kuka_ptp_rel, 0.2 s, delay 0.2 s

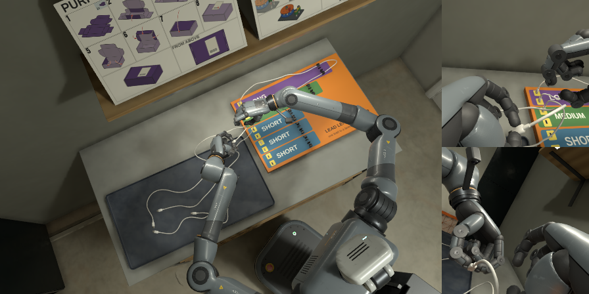R joints 28 74 -24 98 135 -38 -49, 624 -234 195, 26 57 -78, 58 55 60, 13, tips 17 26 108, 26 67 109, 6 44 75, -13 40 66. L joints 76 33 -77 88 76 -34 75, 607 -164 158, -32 -63 -71, -94 29 16, 0, tips 17 -34 107, 25 -56 109, 6 -44 64, -13 -42 57. Torso joints 648. Base. Camera 325 154 1508, 22 -19 -96, -78 -62 -5

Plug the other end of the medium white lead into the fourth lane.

R: PTP_REL {A1 0.07, A2 -0.07, A3 -0.06, A4 -0.06, A5 -0.06, A6 0.00, A7 0.03}
R: GRIP(13.0)
L: PTP_REL {A1 0.01, A2 -0.68, A3 -0.02, A4 -0.45, A5 -0.33, A6 -0.09, A7 0.62}
